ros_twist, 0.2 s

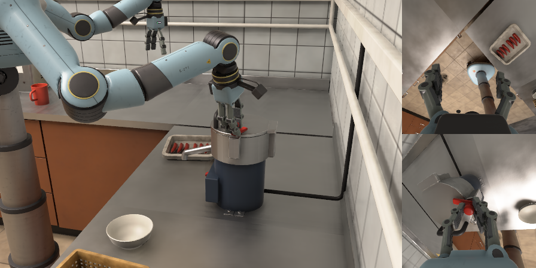R 499 -475 274, 28 12 -95, -89 -35 -31, 17. L 614 242 346, 0 0 -100, 0 -100 0, 104. Camera -76 -1277 659, 47 80 -38, 86 -51 -2

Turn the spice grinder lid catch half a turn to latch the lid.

right_twist: {linear: {x: 0.000, y: 0.000, z: 0.000}, angular: {x: -0.48, y: -0.21, z: 1.60}}
right_gripper: {position: 0.011}
left_twist: {linear: {x: 0.000, y: 0.001, z: 0.000}, angular: {x: 0.00, y: 0.00, z: 0.00}}
left_gripper: {position: 0.104}
